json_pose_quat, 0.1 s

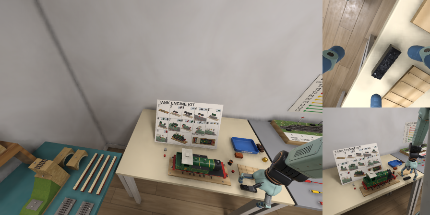R 316 -183 59, 1 0 -100, 100 -5 1, 96, tips 0 -56 146, 49 28 147, -49 28 146. Base. Camera 58 224 716, 77 12 -63, 16 -99 0
{"arm": {"position": [0.316, -0.183, 0.059], "rotation": [0.003, 0.724, 0.690, 0.001], "gripper": 0.096, "thumb": [0.000, -0.056, 0.146], "index": [0.049, 0.028, 0.147], "middle": [-0.049, 0.028, 0.146]}, "base": [0.000, 0.000, 0.000]}

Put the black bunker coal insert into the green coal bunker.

{"arm": {"position": [0.313, -0.184, 0.052], "rotation": [0.003, 0.727, 0.687, 0.001], "gripper": 0.097}}
